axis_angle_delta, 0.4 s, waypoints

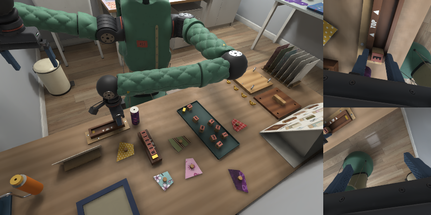R 537 -471 304, 0 0 -100, 0 -100 0, 110. L 634 -234 43, 0 0 -100, -97 -25 0, 36. Base. Camera 1091 -161 673, -61 18 -78, 22 97 5

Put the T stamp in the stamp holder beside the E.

right position: 0.0 0.0 0.0; rotation: -0.63 -0.78 0.00 0.1
left position: 0.2 0.6 6.7; rotation: 0.00 0.01 1.00 1.5; gripper: 3.7
base: 0.0 0.0 0.0
